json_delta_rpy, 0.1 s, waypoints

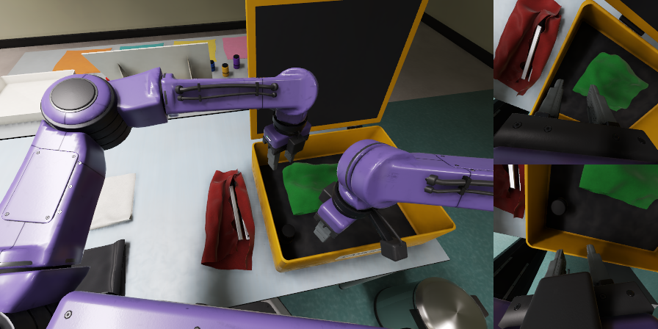R 300 -151 188, -1 -1 -100, 65 -76 0, 38. L 470 -48 187, 0 0 -100, 57 -82 0, 41. Base. Head 6 54. Camera 123 7 642, 58 6 -81, 10 -100 0

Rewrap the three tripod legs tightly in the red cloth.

{"right": {"position": {"x": 0.6, "y": -0.3, "z": 0.6}, "rotation": {"roll": -0.1, "pitch": -0.1, "yaw": 0.0}}, "left": {"position": {"x": -0.7, "y": 0.9, "z": -0.1}, "rotation": {"roll": -0.1, "pitch": 0.0, "yaw": 0.0}}, "base": {"forward": 0.0, "left": 0.0, "turn_left": 12.5}, "head": {"pan": 0.0, "tilt": 0.6}}
